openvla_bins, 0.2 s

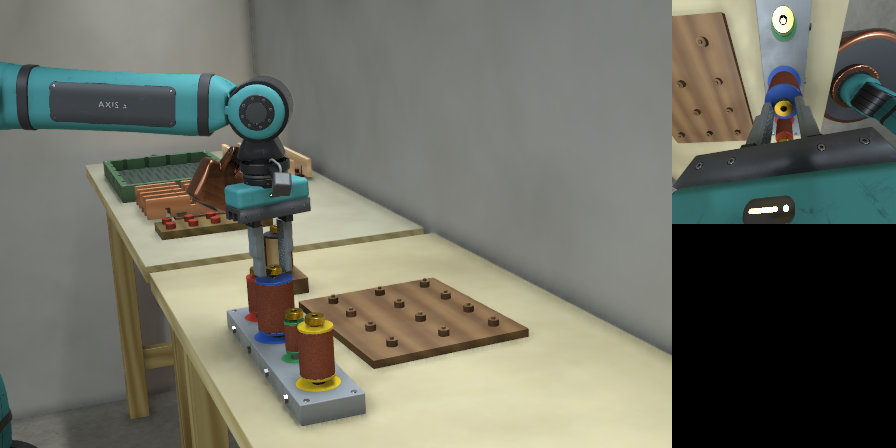R -90 58 1381, 6 97 24, -85 17 -50, 31. Camera 517, -5 -97 -24

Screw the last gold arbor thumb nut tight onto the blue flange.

128 128 128 123 52 109 71
